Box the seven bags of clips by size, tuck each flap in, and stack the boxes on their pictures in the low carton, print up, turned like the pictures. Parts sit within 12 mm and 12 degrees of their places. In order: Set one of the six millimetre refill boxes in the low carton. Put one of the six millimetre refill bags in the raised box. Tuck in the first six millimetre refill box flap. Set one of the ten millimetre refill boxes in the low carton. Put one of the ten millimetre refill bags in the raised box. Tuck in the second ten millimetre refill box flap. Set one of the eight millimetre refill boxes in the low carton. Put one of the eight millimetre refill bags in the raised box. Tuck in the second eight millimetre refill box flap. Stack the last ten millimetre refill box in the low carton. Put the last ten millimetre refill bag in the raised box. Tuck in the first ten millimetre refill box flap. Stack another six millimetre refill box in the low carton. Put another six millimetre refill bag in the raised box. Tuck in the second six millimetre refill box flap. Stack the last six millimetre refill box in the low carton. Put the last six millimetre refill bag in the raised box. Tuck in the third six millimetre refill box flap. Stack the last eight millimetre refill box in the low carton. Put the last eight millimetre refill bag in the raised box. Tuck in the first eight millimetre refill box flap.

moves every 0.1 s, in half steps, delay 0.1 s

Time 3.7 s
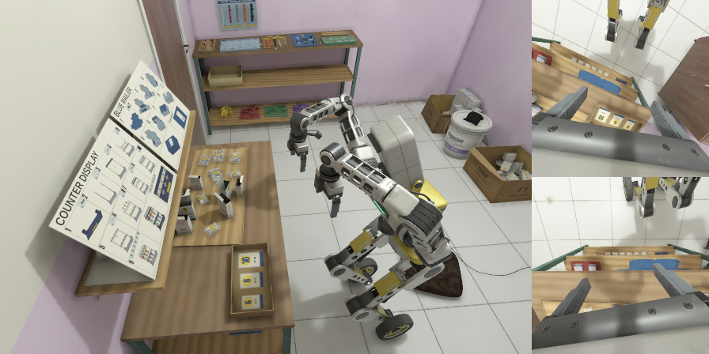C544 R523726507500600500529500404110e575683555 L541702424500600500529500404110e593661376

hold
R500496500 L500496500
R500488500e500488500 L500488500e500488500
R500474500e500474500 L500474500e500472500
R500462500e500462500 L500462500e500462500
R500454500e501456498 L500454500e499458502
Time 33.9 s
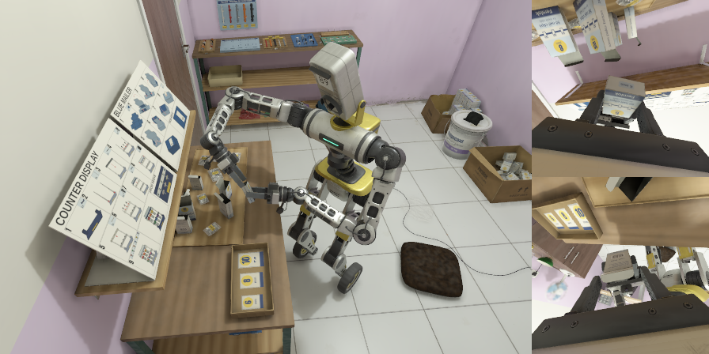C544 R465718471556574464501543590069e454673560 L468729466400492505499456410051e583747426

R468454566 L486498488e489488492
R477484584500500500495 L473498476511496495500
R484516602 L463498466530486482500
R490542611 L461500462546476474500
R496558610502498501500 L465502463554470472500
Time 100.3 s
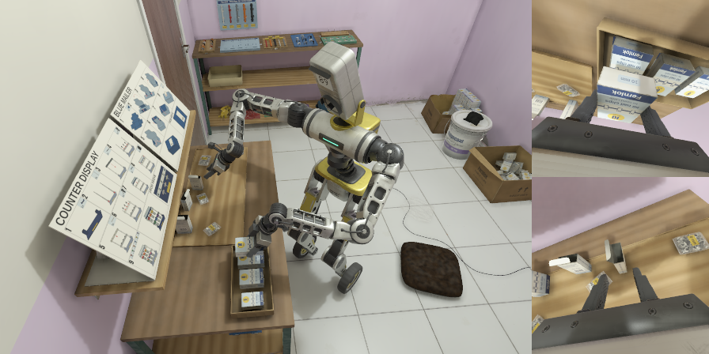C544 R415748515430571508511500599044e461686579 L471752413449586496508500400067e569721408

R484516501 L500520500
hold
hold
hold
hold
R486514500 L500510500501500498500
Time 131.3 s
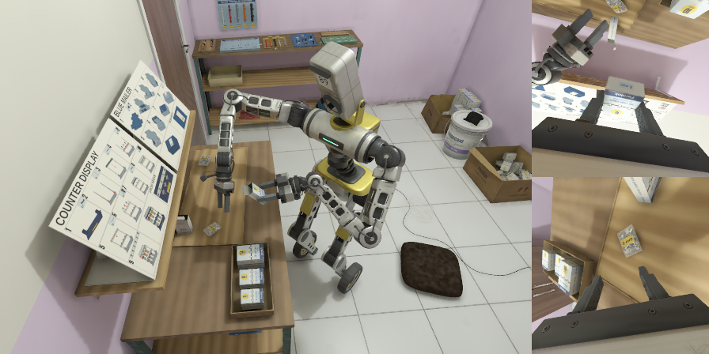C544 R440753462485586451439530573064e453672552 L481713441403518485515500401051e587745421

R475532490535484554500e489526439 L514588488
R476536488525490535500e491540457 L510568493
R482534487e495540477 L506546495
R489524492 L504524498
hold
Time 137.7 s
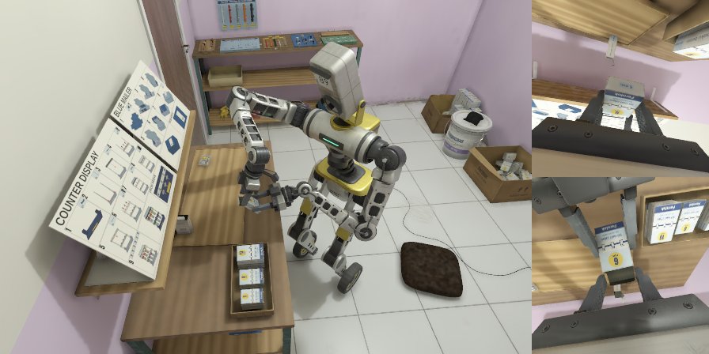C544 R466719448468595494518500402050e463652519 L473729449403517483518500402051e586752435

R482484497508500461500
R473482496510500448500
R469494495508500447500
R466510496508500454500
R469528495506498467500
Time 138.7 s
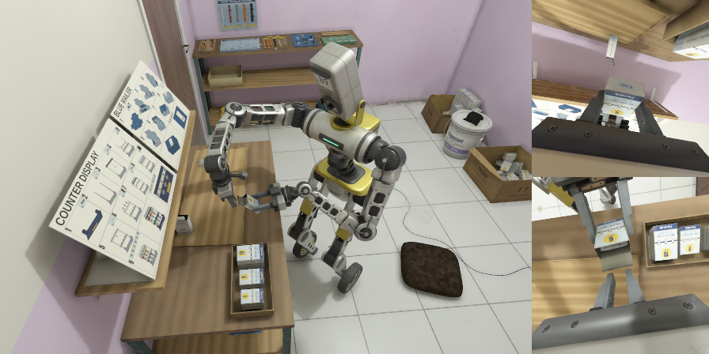C544 R458724446520598504518500402020e458667515 L473729449403517483518500402051e586752435

R531472508
R537482507
R531498505
R524510505
R513510502
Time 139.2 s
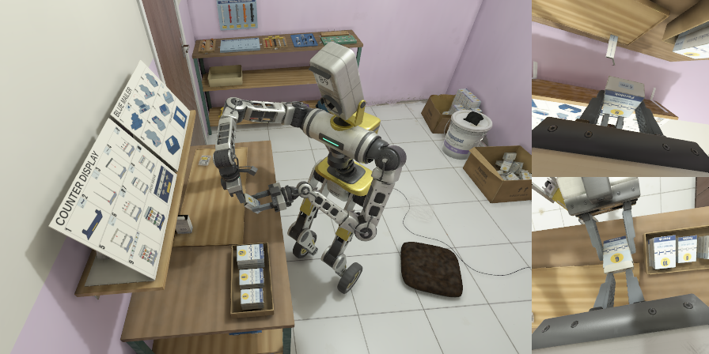C544 R467720448520598503518500402020e458663518 L473729449403517483518500402051e586752435

hold
hold
R491488499
R478476497500500500533 L500500497
R456474496500502507500 L498502482
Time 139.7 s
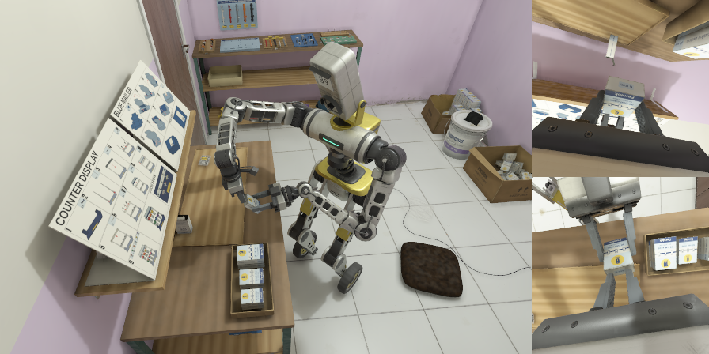C544 R466719448520598504518500402022e458663518 L473729449403517483518500402051e586752435

R435488498500502517500 L498504462
R411518505499506539500 L496508429
R391546511497510559500 L497512400500500497500
R386564512495512570500e498492513 L497514380500502486500
R387572511494510574500 L497518373504504471500
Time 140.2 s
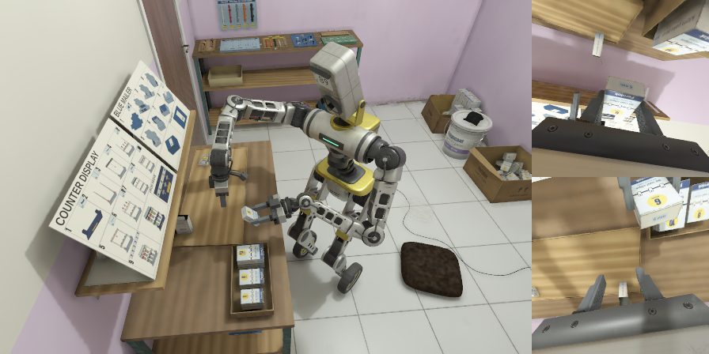C544 R440725449480598502510504401053e458661519 L472731428404521483517500402051e590745421

R390576510493510576500 L499522370505504455500
R397574508491508572500e487550491 L502526369506506443500
R409570504491506555500e483572490 L505526371508506440500
R426562501493504537500e486574492 L505526376508506440500
R450544499495502521500e492554494 L506526391508508447500
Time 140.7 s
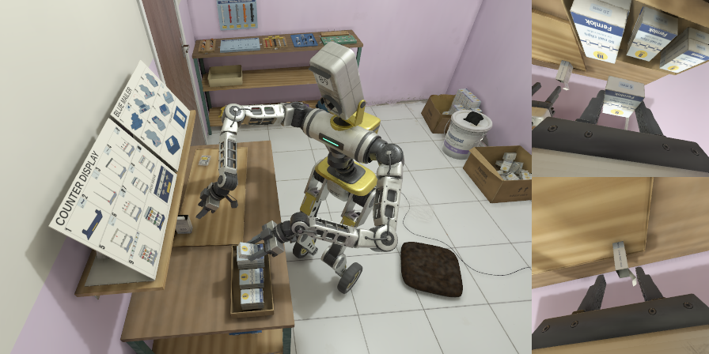C544 R416742451434575500502501400053e456670517 L473737396421561489513498401051e587722401

R470528501e495534497 L507524407508508454500
R482518502 L507528417506506460500
R491510499 L503536426504504471500
L502544442502502480500
L503546468
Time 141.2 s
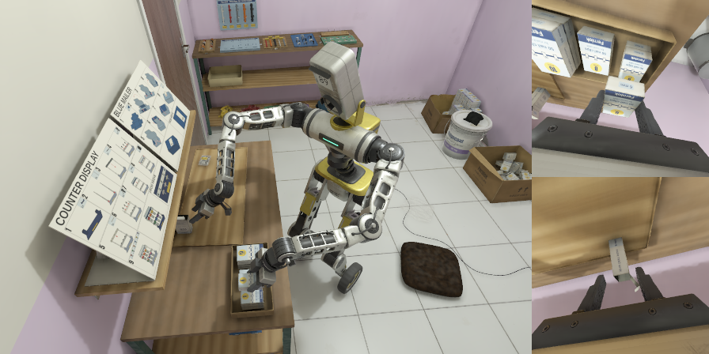C544 R410748451429571499501500400053e455678516 L474746371449586497506501400051e568705402

R502500501 L503536490
L501522498
hold
hold
hold
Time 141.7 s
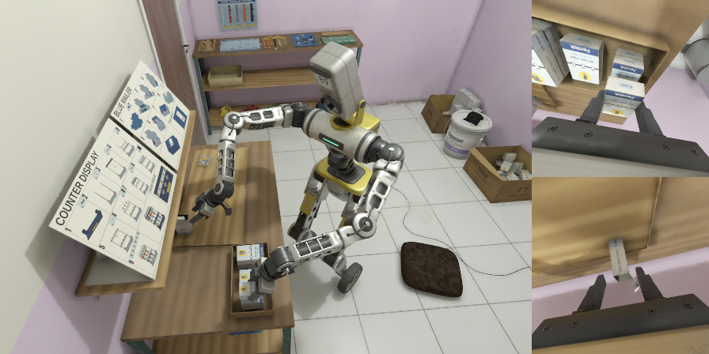C544 R410748451429571499501500400053e455678516 L474751370450586497506500400051e567707403

hold
R486516500 L501510498
R470532501 L501522498
R460542501 L500532500
R458540500 L500532500
R470530501 L500522500
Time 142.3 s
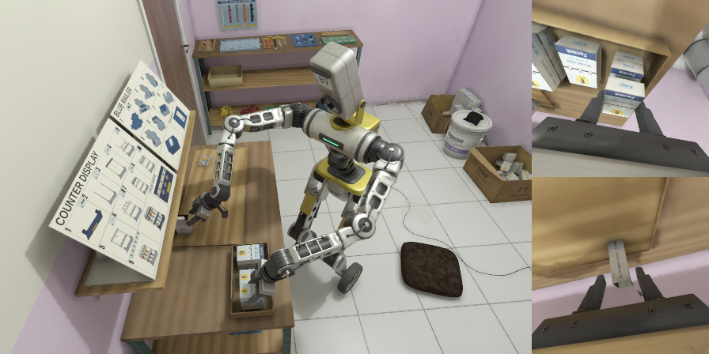C544 R404754451429571499501500400053e455682515 L474755370450586497507500400051e567708403

R483518500 L500510500
R494506498500498500500 L500504500
hold
hold
R500500500500500500477 L499500502500500500513
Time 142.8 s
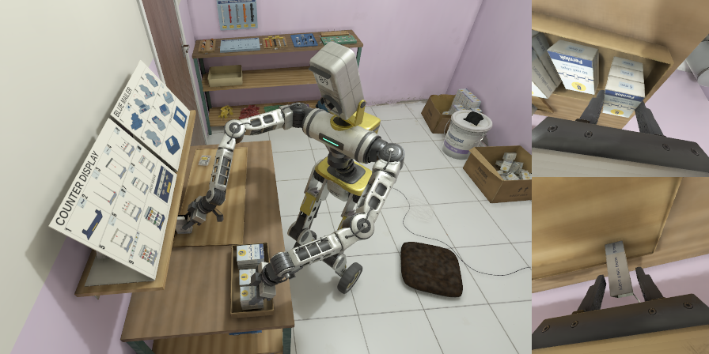C544 R400758451429571499502500400053e456686513 L474759370450586497507500400051e566709404

hold
L500500500
hold
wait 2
R512490501 L500484500
R526476501 L502466501
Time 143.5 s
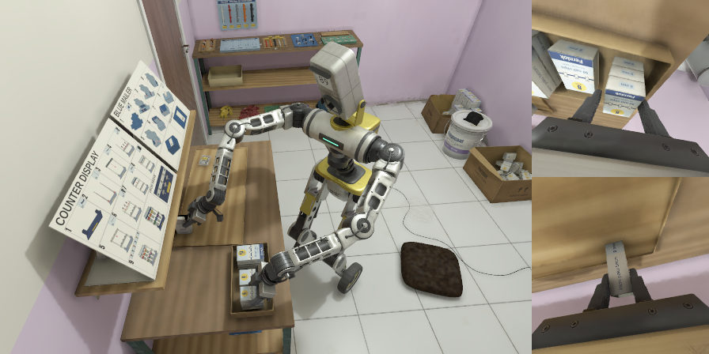C544 R400758451429571499502500400033e456686513 L474759370450586497507500400064e566709404

R545452502 L503448510
R563436501498504496500 L507442522499504502518
R569438500486516478500 L510444551495516511500
R569450500476528461500 L515452579492528519500
R565458502471538450500 L520456600489538526500
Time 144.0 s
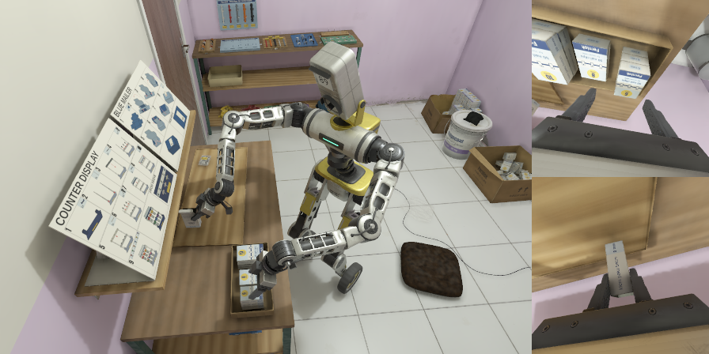C544 R413746451434575499497496400033e455677518 L475746376447585498502498400082e572708400

R566464500470546445500 L521456615486544534500e580530483
R567468499474552440500 L523460624479548539500
R570468498479554439500 L524462629476546541500
R573472498487554439500 L521464630474544543500
R574474499494556439500 L521464630474542543500
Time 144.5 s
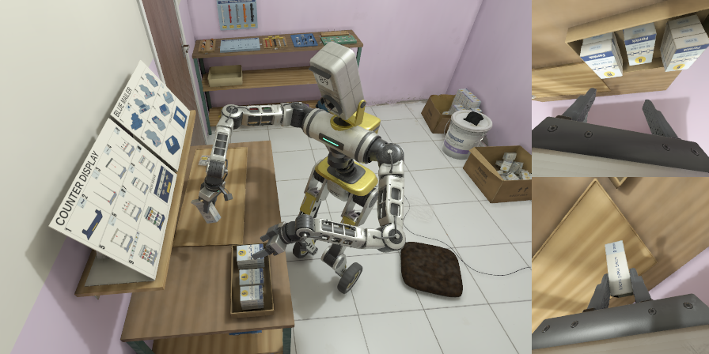C544 R433735451484599496445488417033e453675524 L482734410423562511465473410082e595718397

R577478498501556440500 L516468629473536545500
R578482497506554440500 L512470629470532545500
R580484498511554439500 L501478613477524535500
R580486498517552438500 L488488590488514521500
R577486495522546442500e501516491 L468504559496506509500
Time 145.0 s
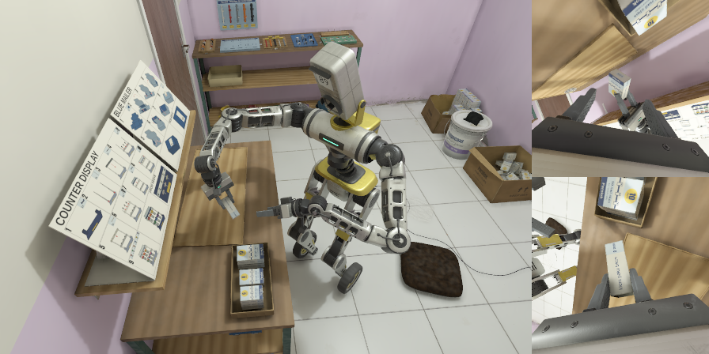C544 R455729451538593495416532457033e453680523 L484726442410535524458439432082e597729403

R574484496524540449500e500514493 L450516533
R561482497518526464500 L447520516
R544484500509514480500 L456516510
R527490500 L474510506
R510496500501502498500
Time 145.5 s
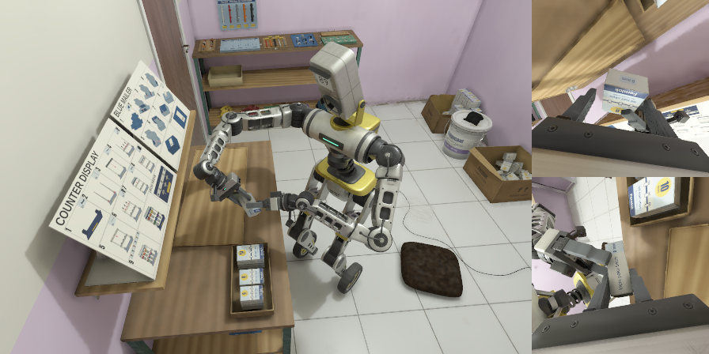C544 R471725450565576494425564486033e453682523 L473730449409534525459438434082e586732408

hold
R500500500
L500500500500500500477
hold
hold
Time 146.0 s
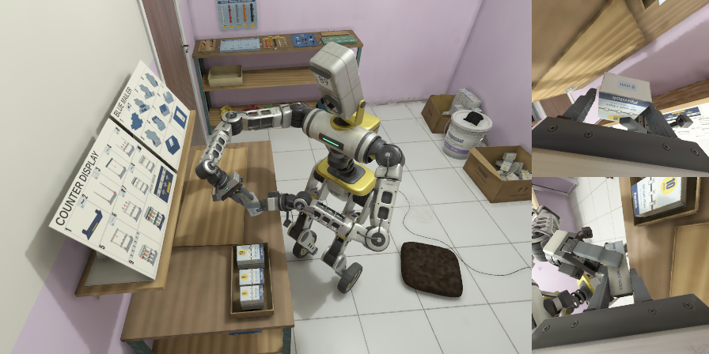C544 R471725450565575494425564486033e453682523 L472730449409534525459438434062e586732408

hold
hold
hold
R500500500500500500516
hold
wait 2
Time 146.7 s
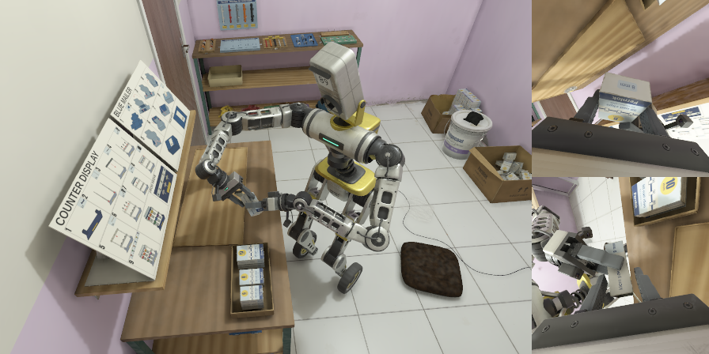C544 R471725450565575494425564486049e453682523 L472730449409534525459438434061e586732408

R497496500
R487486501
R474470502
R459452503
R451446507
R457458519502498501500
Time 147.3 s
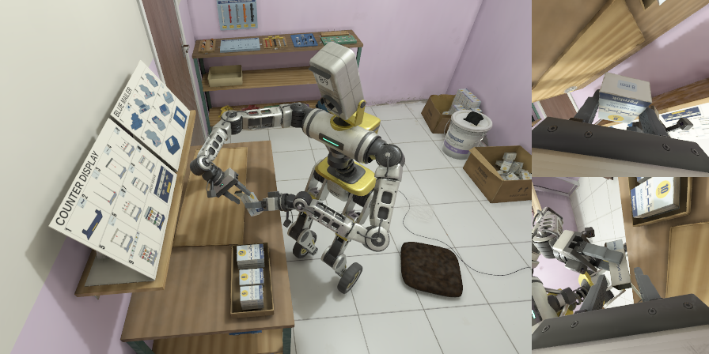C544 R464717450565575494425564486049e454678521 L472730449409534525459437434061e586732408

R468480539504498501524 L500496503
R475504573512498504500 L499482509504498501500
R480522604520498509500 L495460518518492503500
R485534622530496514500 L490436532539482503500
R488540628536494515500 L488432541555476505500
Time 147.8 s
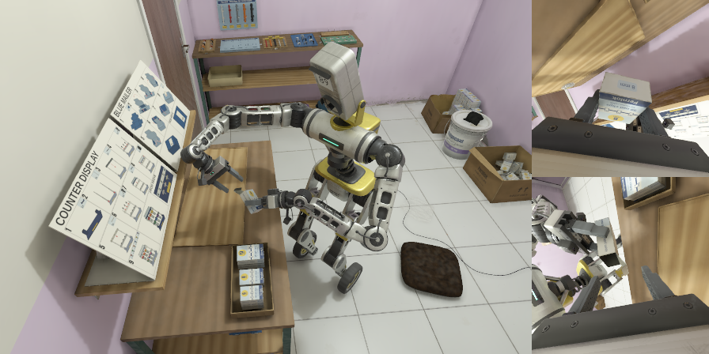C544 R457716465563578501423563491073e452677530 L472726451408531524461441429061e584733410

R488546628539494518500e497498567 L486462544554478506500
R486546627539494518500e503494568 L486502544550482509500
R484546626538494519500e507488563 L488542541555482509500
R480548625538496522500e507498559 L490562535555484509500
R477550623537494524500e508508557 L494556525537490507500
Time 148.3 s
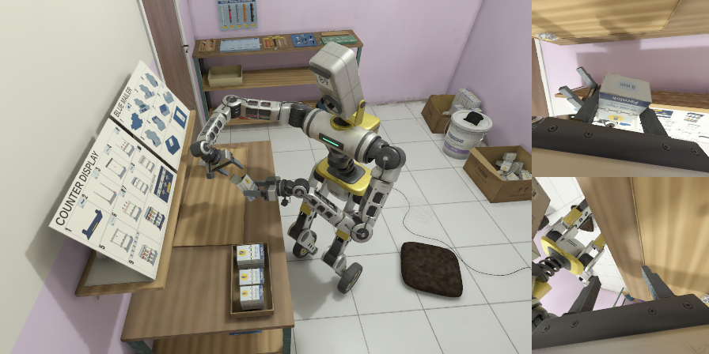C544 R453729503547581534412547507073e452676553 L468723464402513517481488403061e583753439

R471550621534494524500e509512553 L496538517519496504500
R464550617533494526500 L497518508
R453552611534494529500
R439554604534494529500
R425554592530492526500
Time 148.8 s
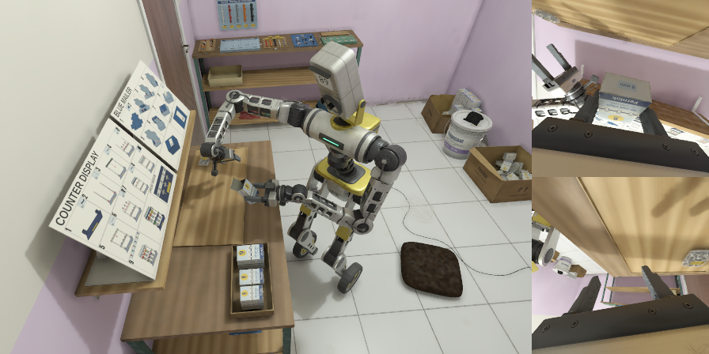C544 R444741532528576559404524514073e454680564 L467729467402508516484500401061e585755445

R408552572526492526500
R394548550521494522500
R385542524512496514500
R386536505505496506500
R401528494
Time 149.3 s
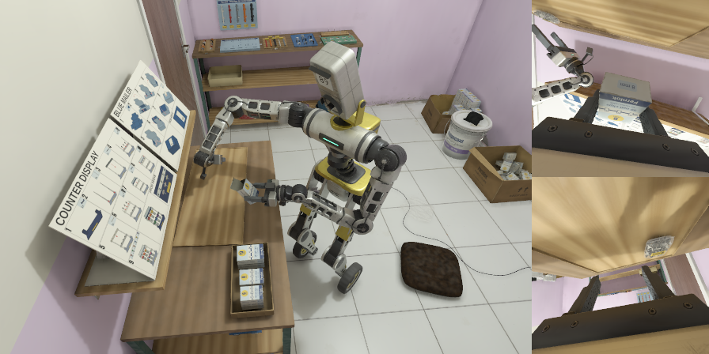C544 R416755550510564576401502512073e452687554 L467729467402509516484500401061e585755445

R421522491
R443516491498498503500
R461512492
R480506493
hold
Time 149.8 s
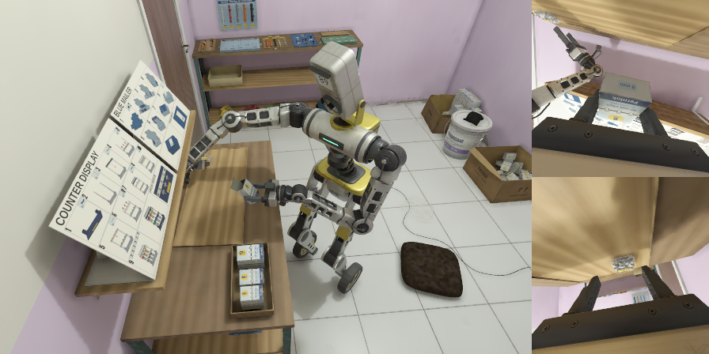C544 R400760549509564576401500511073e451693540 L467729467402509516484500401061e585755445

hold
hold
hold
R501518513
R502534528
R504542542
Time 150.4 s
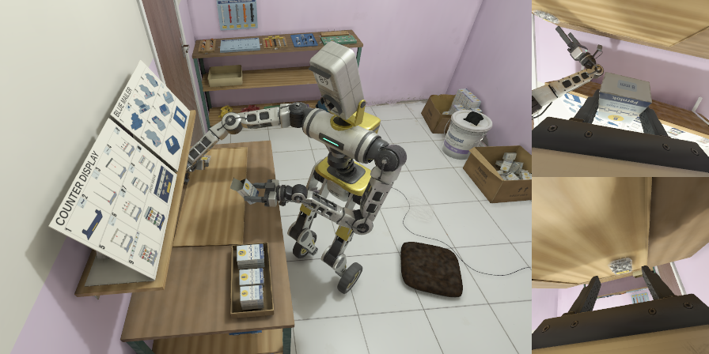C544 R400761549508564576401500511073e451694541 L467729467402509516484500401061e585755445

R505540545
R503530534
R502516518
R501506506
hold
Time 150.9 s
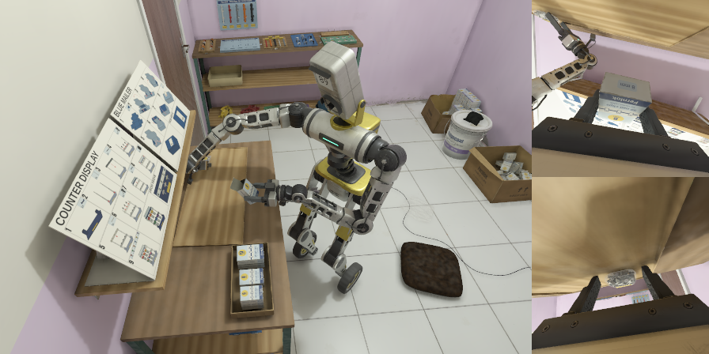C544 R401770559508564576401500511073e452698545 L467729467402509516484500401061e585755445

hold
R500500500500500500474
hold
hold
hold
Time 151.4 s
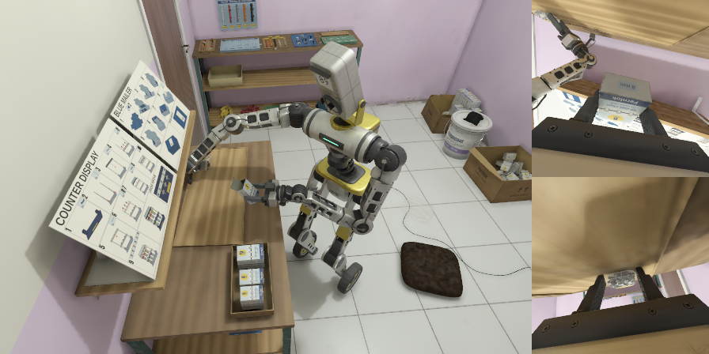C544 R401770559508564576401500511053e452698545 L467729467402509516484500401061e585755445

hold
hold
hold
R516494502
R536486501
R560474506
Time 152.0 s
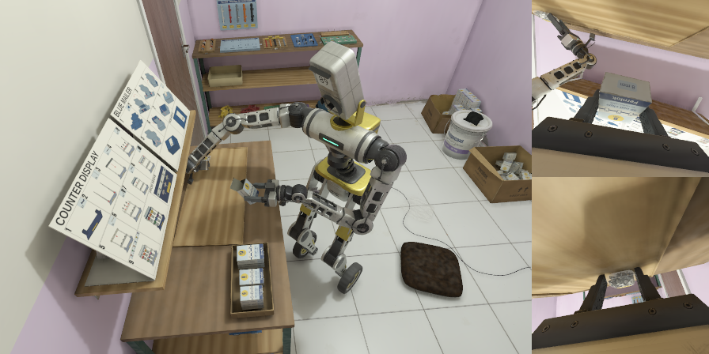C544 R402770559508564576401500511049e451697547 L467730467402509516484500401061e585755445

R577466503
R576458493
R565450477
R557434454
R556418434e502470501
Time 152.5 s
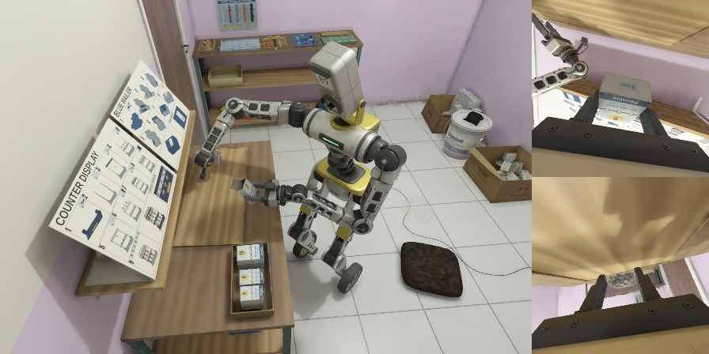C544 R421758556508565576401499510049e454686565 L467729467402509516484500401061e585755445

R555410422498506506500e498462489
R553410418491514516500e498444482
R548412414481530533500e502442487
R546414410473548549500e507450497
R545416405466558555500e507460500
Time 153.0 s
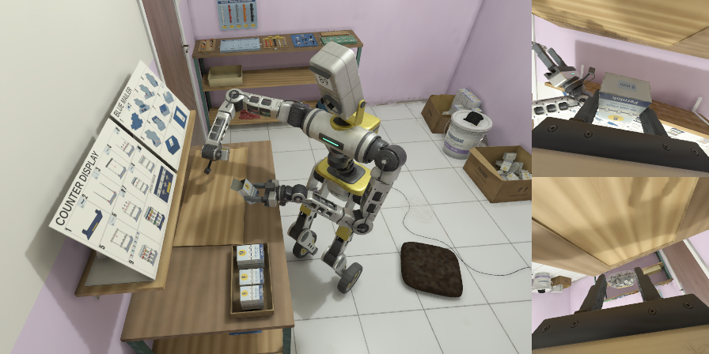C544 R435735535506574568405483526049e455673563 L467729467402509516484500401061e585756445

R543416401462564554500e506462495
R540416398461568548500e506458487
R540418396460570543500
R537422392459572537500
R537426389457574533500
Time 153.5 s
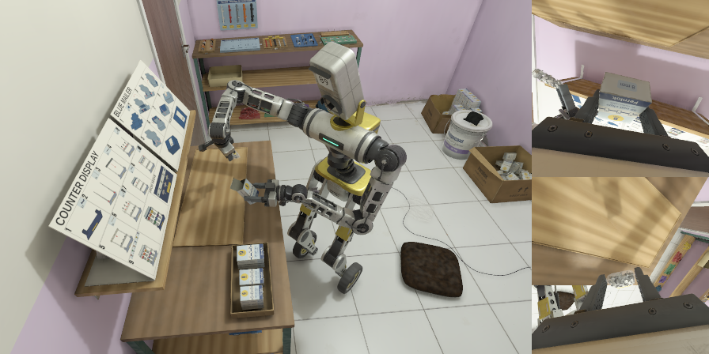C544 R446713508498594535452468582049e456663559 L467730467402509516484500401061e585755445

R532434383455576525500
R527446379457572519500
R514472390468554511500
R503496406479534505500e504478442
R494514432489516502500
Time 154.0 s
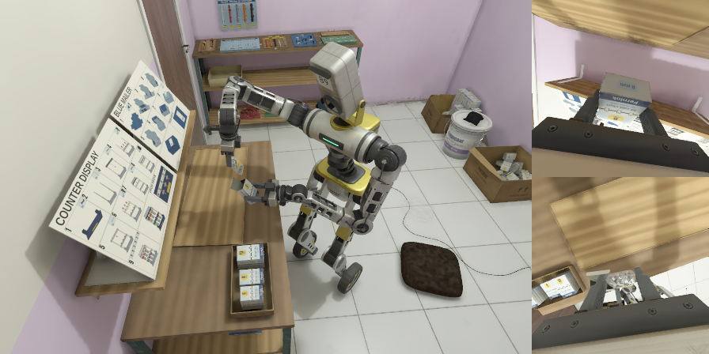C544 R453700480492600505509495599049e458655549 L467729467402509516484500401061e585755445

R491520457
R492514480
R496506495500500500500
hold
hold
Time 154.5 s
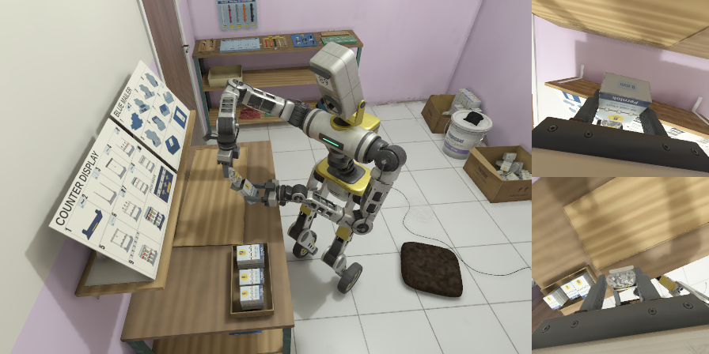C544 R452703470491600501517500599049e458654541 L467729467402509516484500401061e585756445

hold
R506512499
R512524496
R521536495500502500500
R529544494
R533548494
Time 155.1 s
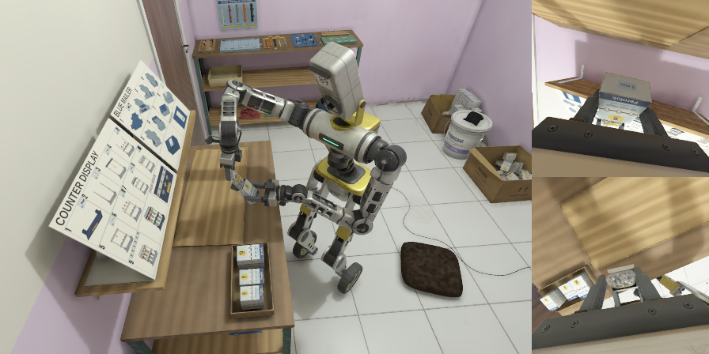C544 R455709469491600501517500598049e457656540 L467729467402509516484500401061e585756445

R531544495
R522532496
R513518499500500500511
R506506499
hold
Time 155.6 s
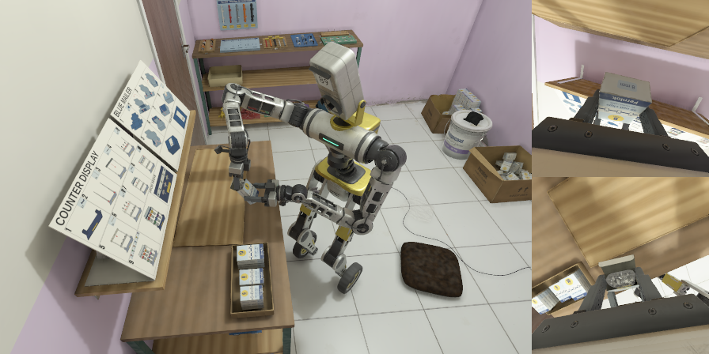C544 R461717468491600501517500598061e456658539 L467729467402509516484500401061e585756445

hold
hold
hold
R493488500499498494500
R484478501498498486460
R472474505497500480500
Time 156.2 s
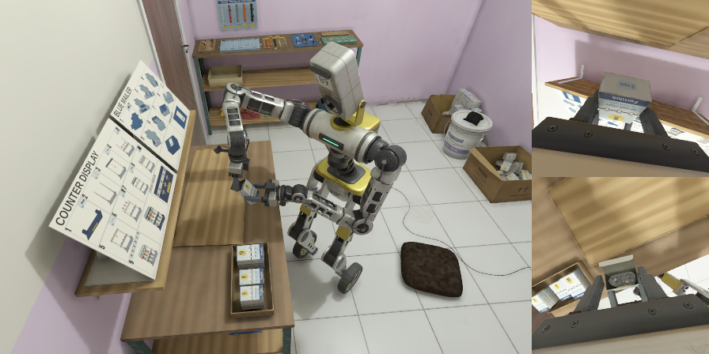C544 R460716468494600501517500599060e456658539 L467729467402509516484500401061e585756445

R462480505498498479500
R458498504498498482500
R459518506500498486500
R465532505500500490500
R473538503499500494500
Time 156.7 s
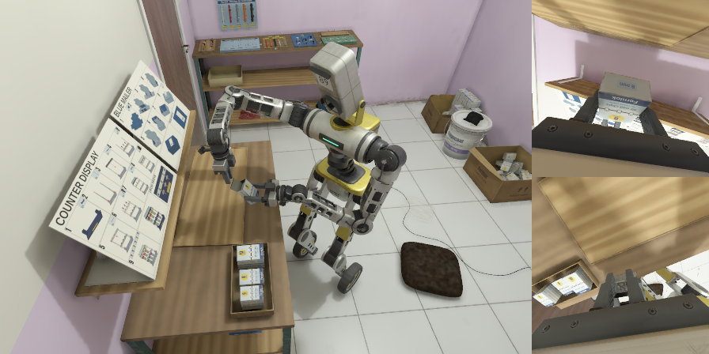C544 R450716469512599499515499599020e454663541 L467729467402509516484500401061e585756445

R494536501
R514526498
R525502496e503490500
R530482496
R531470495
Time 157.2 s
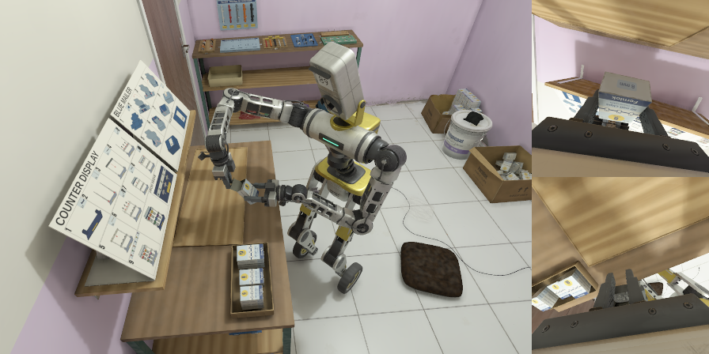C544 R452721469512599499515499599020e454665541 L467730467402509516484500401061e585755445

R531472495
R533484494 L500500500
R536498494
R532510493
R522516496
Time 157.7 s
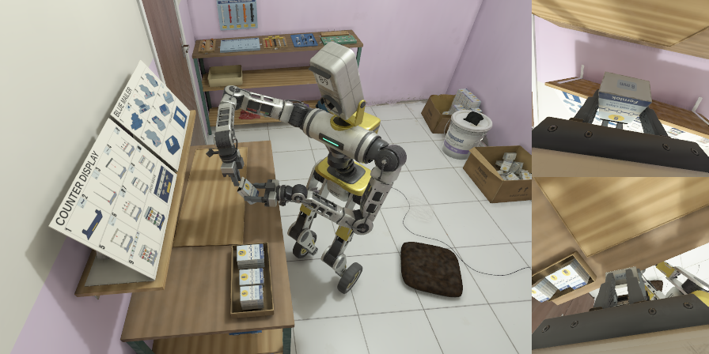C544 R461717467512599499515499599020e455661540 L467729467402509516484500401061e585755445

R511514498
hold
hold
hold
R493490503
R484478506500500500540 L500498497
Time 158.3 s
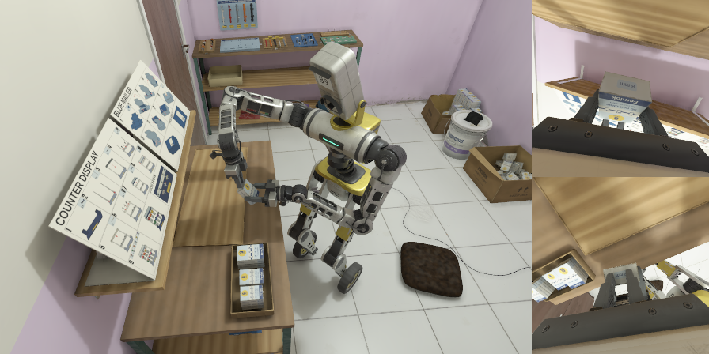C544 R463719467512599499515499599020e454662540 L467730467402509516484500401061e585756445

R471462514500500500540 L500500483
R462456527500500500540 L499502463
R457468553500500500531 L501500430
R459486579 L503496402500500497500
R464494585 L503494382499498484500
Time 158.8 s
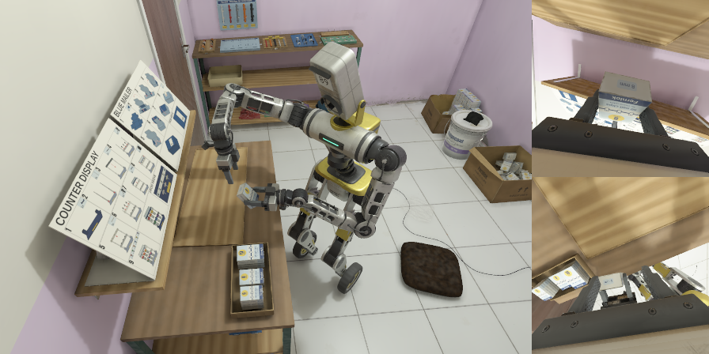C544 R455710474512599499515499599080e455661546 L467730458402509516484500401061e587753437

R471496575500500500500 L502496372499494467500
R478496555 L505500369497492452500
R485496536 L508506368496488441500
R493498517 L510512368496486436500
R498500506 L511518370497486434500
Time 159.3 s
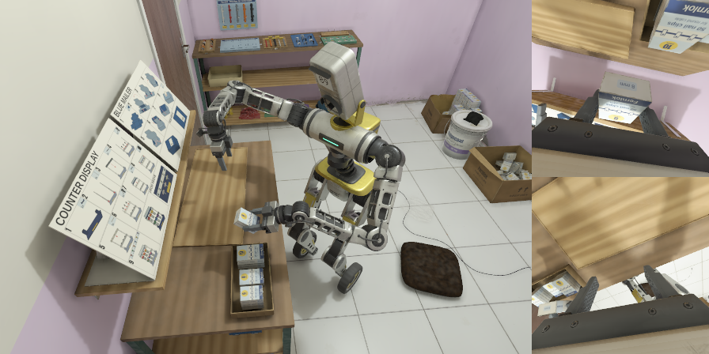C544 R447709492513599499515499599080e456666562 L469730421412547508492503400061e582729407

L513532374495486435500
L514548387494486439500
L512564420496488453500
L509572453498492469500
L505566479
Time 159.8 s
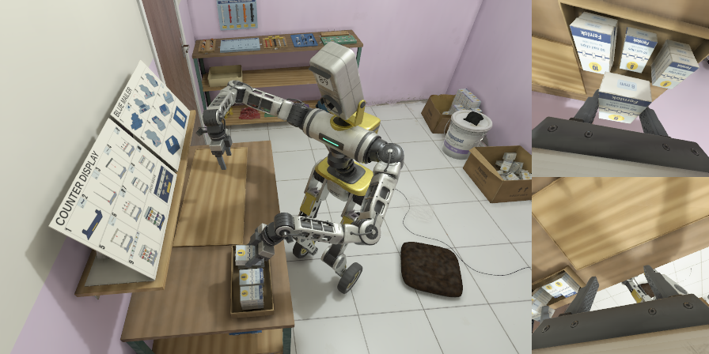C544 R447709492512599499515499599080e456666562 L472742393446584498505501400061e570715404

L500546493498498496500
L500524500
hold
L500500500
hold
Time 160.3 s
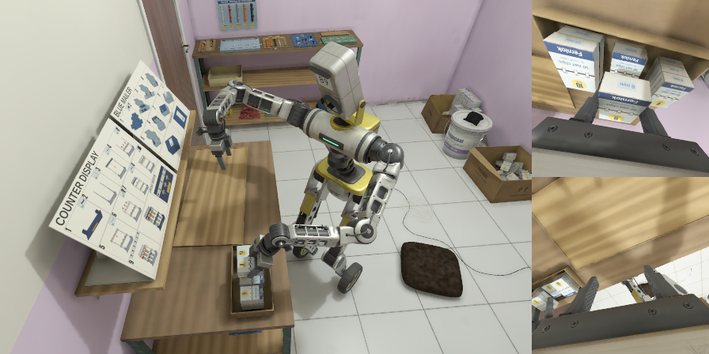C544 R447709492512599499515499599080e456666562 L472750391450586496506499400061e570717405

hold
L500520500
L501540498
L501552498
L500552500
L499538502
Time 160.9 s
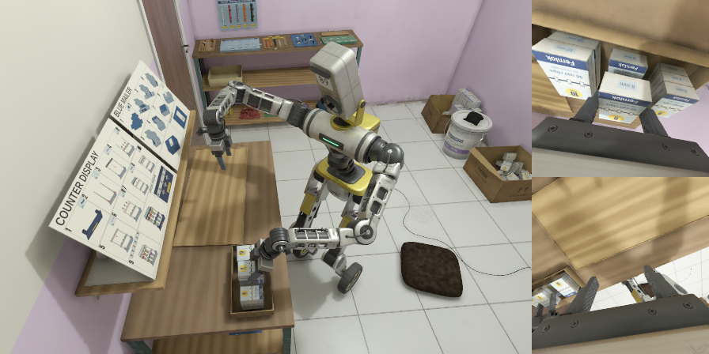C544 R447709492513599499515499599080e456666562 L472757391450586496506499400061e570719406

L499522502500500500508
L500508500
hold
hold
hold
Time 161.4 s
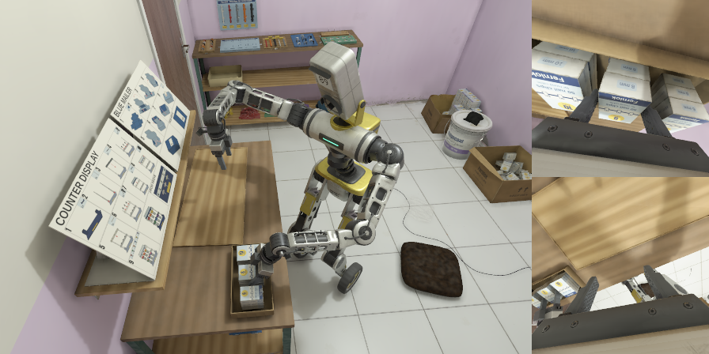C544 R447709492512599499515499599080e456666562 L472763391450586496506499400069e571722408

hold
L506490499
L514476500
L528452502
L538432502500500500521
L538414502
